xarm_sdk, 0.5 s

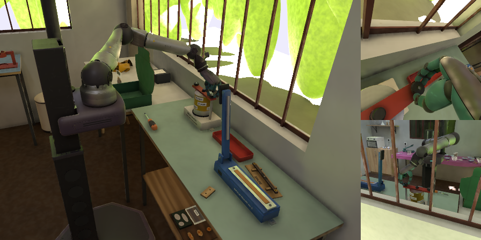R 634 37 200, 1 2 -100, 55 -83 -1, 21, tips 12 29 123, 24 65 125, 7 66 124, -10 43 56, -22 42 51. Base. Camera -115 -1079 803, 39 77 -50, 90 -44 3
arm.set_servo_cartesian([634.1, 36.8, 199.7, -179.5, -1.1, 33.4])
arm.set_gripper_position(188)
arm.move_thumb(11.6, 29.1, 123.5)
arm.move_index(23.6, 64.9, 125.1)
arm.move_middle(6.7, 65.8, 124.4)
arm.move_ring(-10.1, 43.3, 55.8)
arm.move_little(-21.8, 41.5, 51.1)
base.move(0.0, 0.0, 0.0)

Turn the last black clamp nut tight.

arm.set_servo_cartesian([634.0, 37.1, 199.7, -179.9, -0.5, -20.6])
arm.set_gripper_position(46)
arm.move_thumb(20.8, 48.1, 118.1)
arm.move_index(22.0, 55.1, 122.2)
arm.move_middle(5.7, 57.1, 121.5)
arm.move_ring(-10.4, 42.7, 56.0)
arm.move_little(-21.4, 41.5, 51.1)
